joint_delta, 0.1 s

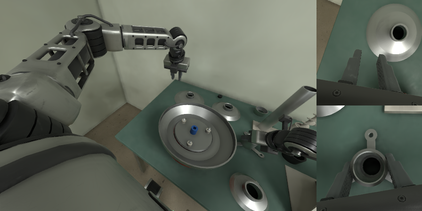R joints 93 39 -123 98 -123 41 63, 536 -169 41, 48 14 -87, 28 -96 0, 53. L joints 102 43 -105 82 -96 72 51, 586 262 189, 34 6 -94, 17 -98 0, 27. Torso joints 333. Base. Head 35 45. Camera 107 47 489, 58 41 -71, 57 -82 0

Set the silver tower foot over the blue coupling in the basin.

R543509496525538516484490 L501501501501500501500500 B500500500
